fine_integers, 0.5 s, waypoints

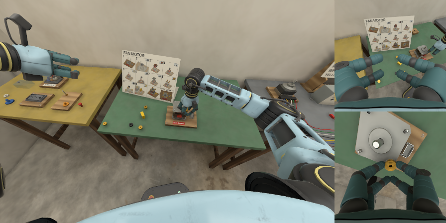R 486 -190 940, 0 -1 -100, 15 -99 1, 19, tips 18 -17 130, 19 18 131, -19 6 128, -19 -6 128. L 523 225 1237, 67 -47 -57, -58 -82 0, 24, tips 19 20 109, 19 -20 109, -19 -20 109, -19 20 109. Base. Camera 128 -13 1441, 60 -10 -79, -17 -99 0
48560,-19043,93969,31278,2305,-16,1940,1819,-1727,13033,1857,1833,13066,-1857,602,12777,-1857,-645,12756,52347,22456,123720,24393,-7738,12748,2391,1857,2016,10897,1857,-1995,10925,-1857,-2037,10887,-1857,2048,10879,0,0,0

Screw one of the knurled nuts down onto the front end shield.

48511,-18010,94015,30840,-5677,-57,2024,1856,-1871,13046,1857,2025,13075,-1857,642,12812,-1857,-754,12884,52317,22462,123728,24401,-7739,12732,2391,1857,2044,10889,1857,-2003,10915,-1857,-2011,10873,-1857,2055,10869,14,-16,1
